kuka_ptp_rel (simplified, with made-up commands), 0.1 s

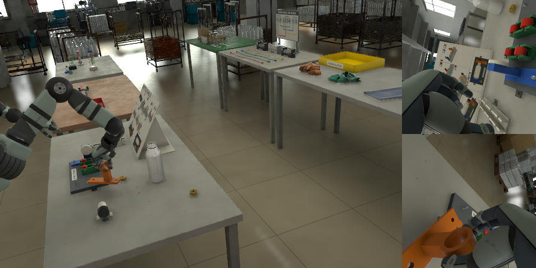R joints 134 10 -35 102 -69 -39 -109, 426 -263 123, 22 8 -97, -38 92 -1, 40, tips 16 9 105, 18 62 106, 2 61 106, -8 34 56. L joints 126 59 50 121 19 7 -100, 524 156 173, 47 -5 -88, -43 86 -27, 30, tips 13 -10 105, 13 -68 105, 5 -36 62, -8 -34 55. Torso joints 667. Base. Camera -460 -1320 794, 78 49 -40, 50 -86 -10

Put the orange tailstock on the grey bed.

R: PTP_REL {A1 -0.05, A2 -1.87, A3 4.28, A4 -1.27, A5 1.17, A6 -2.09, A7 -0.32}
R: GRIP(24.5)
L: PTP_REL {A1 0.20, A2 0.04, A3 0.05, A4 0.01, A5 0.17, A6 -0.14, A7 0.12}
L: GRIP(30.3)
SET_torso({t1 -1.2})
